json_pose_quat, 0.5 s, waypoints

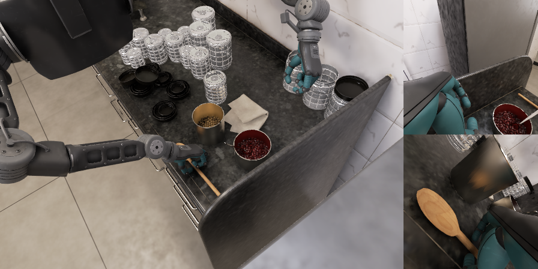R 443 105 -2, 34 1 -94, -3 100 0, 14, tips 17 27 107, 17 67 107, 6 44 74, -10 40 66. L 512 432 233, -11 -48 -87, -98 21 1, 10, tips 17 -29 107, 18 -65 108, 7 -43 74, -10 -40 66. Base. Camera 924 -73 915, -53 24 -82, 56 82 -11
{"right": {"position": [0.443, 0.105, -0.002], "rotation": [0.175, -0.017, 0.984, 0.001], "gripper": 0.014, "thumb": [0.017, 0.027, 0.107], "index": [0.017, 0.067, 0.107], "middle": [0.006, 0.044, 0.074], "ring": [-0.010, 0.040, 0.066]}, "left": {"position": [0.512, 0.432, 0.233], "rotation": [0.197, 0.609, -0.752, 0.156], "gripper": 0.010, "thumb": [0.017, -0.029, 0.107], "index": [0.018, -0.065, 0.108], "middle": [0.007, -0.043, 0.074], "ring": [-0.010, -0.040, 0.066]}, "base": [0.000, 0.000, 0.000]}

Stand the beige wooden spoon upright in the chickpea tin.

{"right": {"gripper": 0.007, "thumb": [0.017, 0.031, 0.107], "index": [0.017, 0.062, 0.108], "middle": [0.006, 0.044, 0.075]}, "left": {"middle": [0.007, -0.044, 0.073]}}
